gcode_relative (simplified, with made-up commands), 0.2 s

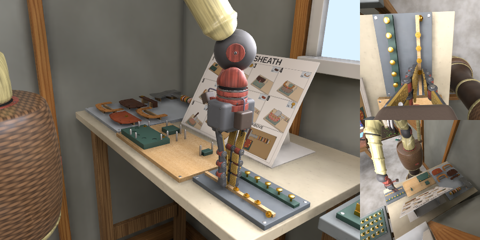R 445 -418 26, -1 1 -100, -100 6 1, 10. Base. Camera -28 -859 371, 58 75 -32, 79 -61 0

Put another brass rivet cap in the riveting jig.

G91 G1 X-0.2 Y4.4 Z17.3 A-0.2 B-0.3 C1.8 S7.3
